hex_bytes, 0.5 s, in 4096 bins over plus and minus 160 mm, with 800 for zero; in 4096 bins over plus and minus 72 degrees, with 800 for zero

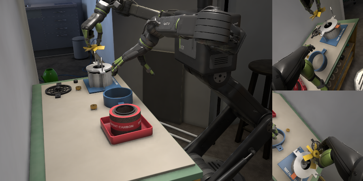R -203 276 1232, -1 100 0, -81 -1 -59, 12, tips 16 27 124, 16 64 125, 7 45 63, -10 43 56, -22 42 51. L -27 369 1069, 1 100 4, 98 0 -22, 96, tips 15 29 113, 21 -123 113, 4 -123 115, -12 -123 111, -29 -118 91. Base. Camera 486, -2 38 93, 100 4 0

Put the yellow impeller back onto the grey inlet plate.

775722A3D7FF7F7867FFF7EB7328567DC8B985280080C7F48027FD7F4800800800800800800800800800000800800800800800800800800800800800800800800800800800800
